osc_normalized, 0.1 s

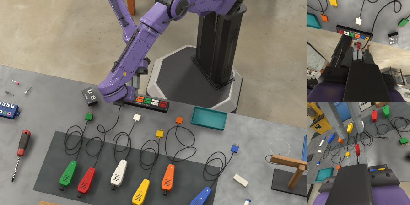R 508 295 114, 49 75 -44, 73 -63 -27, 9. L 542 321 172, -35 -28 -89, 71 -70 -7, 35. Camera 908 1184 1755, -24 -43 -87, -86 51 -2

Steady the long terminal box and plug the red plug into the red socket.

[0.000, 0.000, 0.000, -0.002, -0.009, -0.001, 1.00, -0.022, -0.011, -0.049, 0.000, 0.000, 0.000, 0.26]
